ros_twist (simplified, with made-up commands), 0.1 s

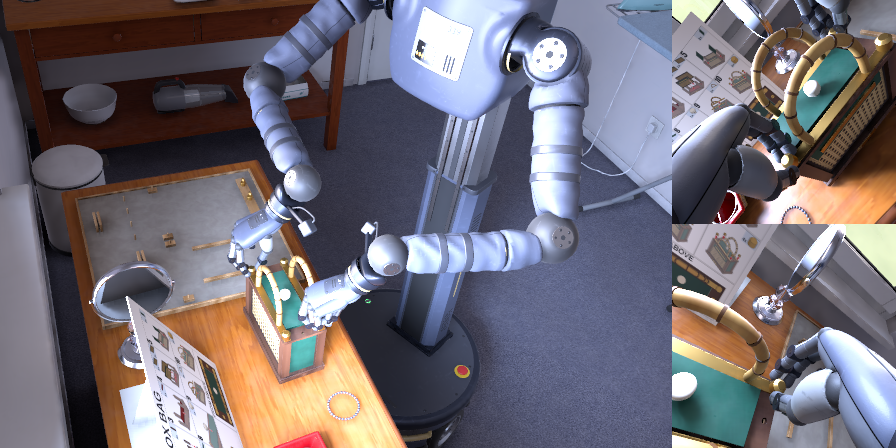R 553 -76 148, 0 1 -100, 88 -47 0, 9, tips 14 34 124, 25 58 126, 6 58 125, -10 40 61, -21 40 55. L 548 125 147, -1 1 -100, -74 67 1, 10, tips 16 -35 124, 24 -61 125, 6 -59 125, -10 -40 60, -21 -40 55. Base. Camera 1247 684 1202, -58 -46 -67, -68 73 9

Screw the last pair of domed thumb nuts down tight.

right_twist: {linear: {x: 0.000, y: 0.000, z: 0.000}, angular: {x: -0.02, y: -0.02, z: -1.78}}
right_gripper: {position: 0.000}
right_thumb: {thumb_x: 0.000, thumb_y: -0.008, thumb_z: -0.011}
right_index: {index_x: 0.000, index_y: 0.000, index_z: 0.000}
right_middle: {middle_x: 0.000, middle_y: 0.000, middle_z: 0.000}
right_ring: {ring_x: 0.000, ring_y: 0.010, ring_z: -0.009}
right_little: {little_x: 0.000, little_y: 0.000, little_z: 0.000}
left_twist: {linear: {x: -0.003, y: -0.002, z: 0.009}, angular: {x: 0.03, y: 0.03, z: -1.48}}
left_gripper: {position: 0.000}
left_thumb: {thumb_x: 0.000, thumb_y: 0.000, thumb_z: 0.000}
left_index: {index_x: 0.000, index_y: 0.000, index_z: 0.000}
left_middle: {middle_x: 0.000, middle_y: 0.000, middle_z: 0.000}
left_ring: {ring_x: 0.000, ring_y: -0.009, ring_z: -0.015}
left_little: {little_x: -0.003, little_y: -0.010, little_z: -0.012}
cmd_vel: {linear: {x: 0.000, y: 0.000}, angular: {z: 0.00}}
